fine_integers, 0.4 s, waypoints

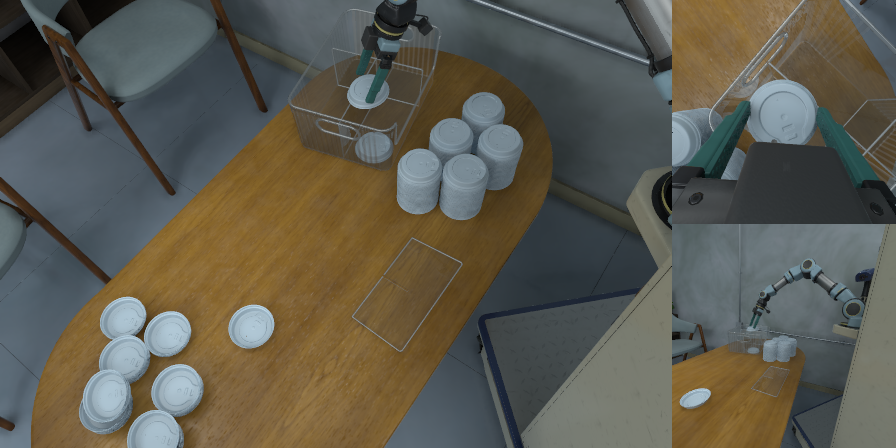R 621 -611 203, 36 2 -93, 6 -100 1, 77. Camera 742 303 1096, 0 -54 -84, -99 14 -9
62142,-61104,20317,-30822,-1010,-5682,7684

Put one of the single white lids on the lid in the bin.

60943,-61245,17959,-30760,-1376,-5512,7600
